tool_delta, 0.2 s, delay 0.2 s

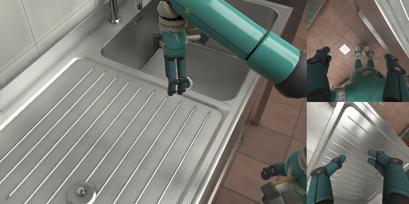R 47 573 585, 3 99 -13, 17 -14 -98, 53, tips 0 -39 146, 12 32 147, -12 32 147. L 235 558 248, 0 100 0, -28 0 96, 126, tips 0 75 145, 12 -74 147, -12 -74 147. Camera 1007, 0 74 67, 100 0 0

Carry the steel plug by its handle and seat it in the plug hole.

R424550540496484506491t500507500i500498500m500498500 L500500500
